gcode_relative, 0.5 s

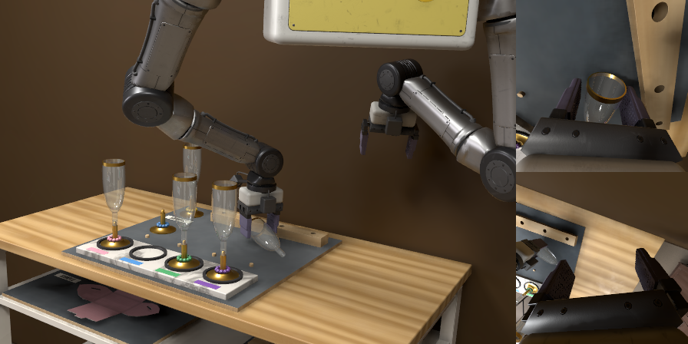R 359 -166 1115, 29 0 -96, -14 -99 -5, 94. L 412 114 902, 5 2 -100, 38 -92 0, 59. Base. Camera -977 247 1379, 97 -9 -23, -8 -100 3

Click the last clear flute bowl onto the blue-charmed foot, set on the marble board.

T2 G91 G1 X-2.3 Y-1.1 Z-8.0 A-0.8 B1.9 C0.0 S59.5
